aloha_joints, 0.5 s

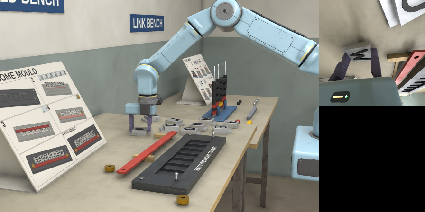R joints 4 56 14 79 -31 54 -97, 673 39 23, 0 0 -100, -99 -14 0, 52. Torso joints 524. Camera 148 1358 383, 34 -92 -19, -94 -34 0
[0.075, 0.981, 0.245, 1.380, -0.537, 0.951, -1.701, 0.72, 0.524]

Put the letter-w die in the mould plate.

[0.072, 0.935, 0.243, 1.398, -0.526, 0.979, -1.679, 0.57, 0.524]
